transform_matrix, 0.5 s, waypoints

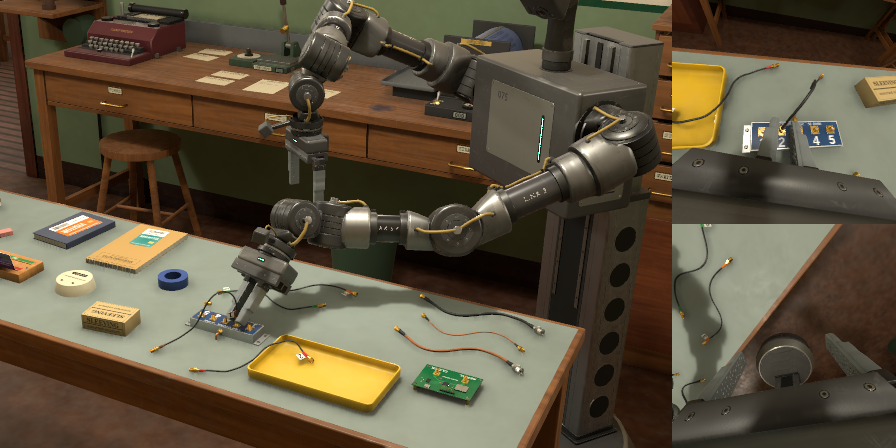R 576 -124 152, 0 0 -100, 0 -100 0, 110. L 832 139 38, 67 29 -68, 40 -92 1, 15. Camera 1332 1505 849, -42 -82 -40, -89 45 2
right matrix: 1.000 -0.001 -0.001 0.576 -0.001 -1.000 0.000 -0.124 -0.001 0.000 -1.000 0.152; gripper: 0.110
left matrix: 0.622 0.401 0.672 0.832 0.280 -0.916 0.287 0.139 0.731 0.010 -0.683 0.038; gripper: 0.015

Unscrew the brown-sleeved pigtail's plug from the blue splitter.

right matrix: 1.000 -0.001 0.000 0.576 -0.001 -1.000 0.000 -0.123 0.000 0.000 -1.000 0.152
left matrix: 0.623 -0.393 0.676 0.832 -0.265 -0.919 -0.291 0.142 0.736 0.003 -0.677 0.039
